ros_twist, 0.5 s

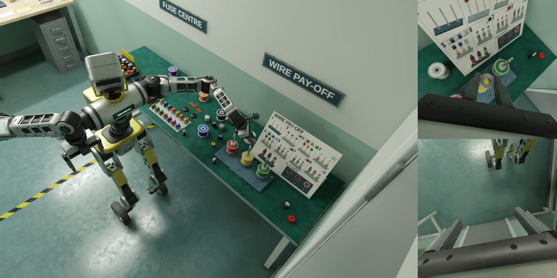R 296 -274 437, 0 0 -100, 0 100 0, 110. L 587 437 233, 44 37 -82, 64 -77 0, 29. Base. Camera 1037 -404 1315, -43 48 -77, 70 71 4

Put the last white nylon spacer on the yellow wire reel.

right_twist: {linear: {x: 0.000, y: 0.000, z: 0.000}, angular: {x: 0.00, y: 0.00, z: 0.00}}
right_gripper: {position: 0.110}
left_twist: {linear: {x: -0.011, y: 0.002, z: -0.070}, angular: {x: 0.00, y: 0.00, z: 0.00}}
left_gripper: {position: 0.000}
cmd_vel: {linear: {x: 0.001, y: 0.000}, angular: {z: 0.000}}
